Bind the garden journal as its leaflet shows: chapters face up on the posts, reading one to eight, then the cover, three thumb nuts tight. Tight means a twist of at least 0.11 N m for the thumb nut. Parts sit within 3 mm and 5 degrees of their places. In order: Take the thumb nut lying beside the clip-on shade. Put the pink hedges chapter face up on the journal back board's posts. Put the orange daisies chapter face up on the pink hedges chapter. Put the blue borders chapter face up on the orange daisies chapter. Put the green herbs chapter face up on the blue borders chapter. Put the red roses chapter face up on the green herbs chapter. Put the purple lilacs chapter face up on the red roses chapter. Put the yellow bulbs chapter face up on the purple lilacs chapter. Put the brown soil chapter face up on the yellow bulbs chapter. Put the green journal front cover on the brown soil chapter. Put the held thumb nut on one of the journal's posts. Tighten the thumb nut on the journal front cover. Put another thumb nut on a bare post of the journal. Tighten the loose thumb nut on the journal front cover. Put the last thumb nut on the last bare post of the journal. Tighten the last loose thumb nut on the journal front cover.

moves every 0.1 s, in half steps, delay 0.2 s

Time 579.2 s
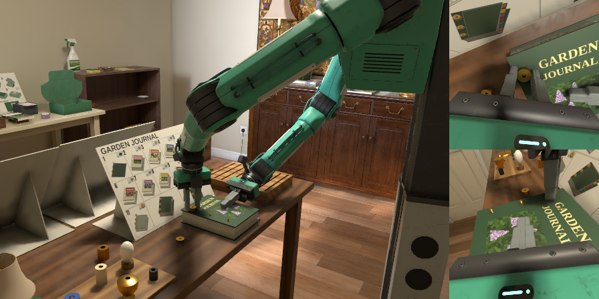C517 R501640549438531428424501565000e598567628 L475640544500600500589500546024e494541466

hold
L500500498500500500500
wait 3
L500500498500500500500
hold
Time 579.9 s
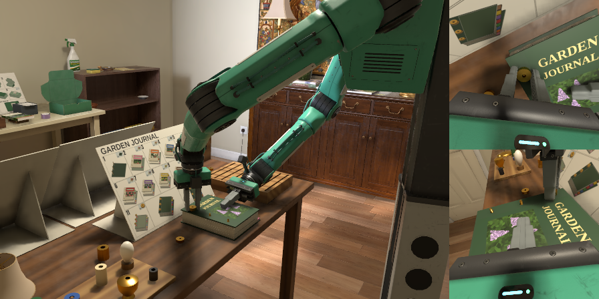C517 R501640549438531428424501565000e598567628 L475640544500600501591500540024e494541466

hold
hold
L500500498500500500515
L500500498500500500509
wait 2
L498500500500492500500
L498500498498452500500
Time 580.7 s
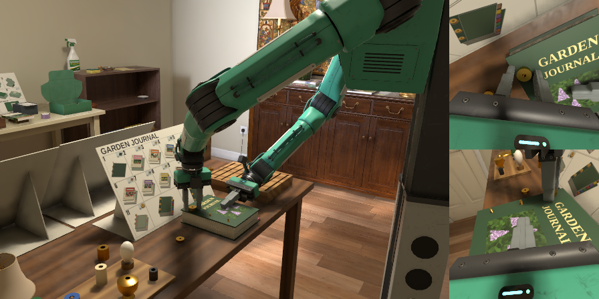C517 R501640549438531428424501565000e598567628 L475640544500600501591500540033e494541465

L498500496498410500500
L498500496500394500500
L498500498500390500500
L500500500500390500500
